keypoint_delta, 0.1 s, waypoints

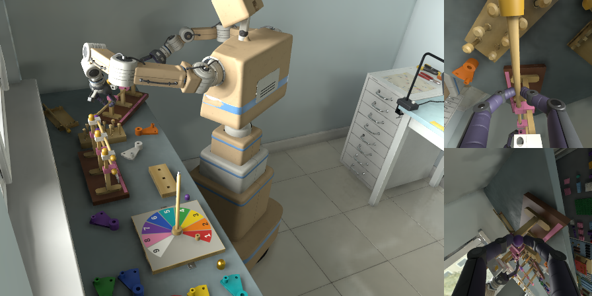R -326 926 1887, -68 53 -51, 68 71 -18, 14, tips 0 -15 146, 0 15 146. L -417 923 1552, 11 91 40, -96 0 27, 4, tips 0 10 145, 0 -11 146. Base. Camera 1051, 5 58 81, 100 -9 0

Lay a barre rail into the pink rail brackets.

R502501500508509499489490504t500505498i500491497 L500500501505501497496501500t500489495i500517492 B500500500
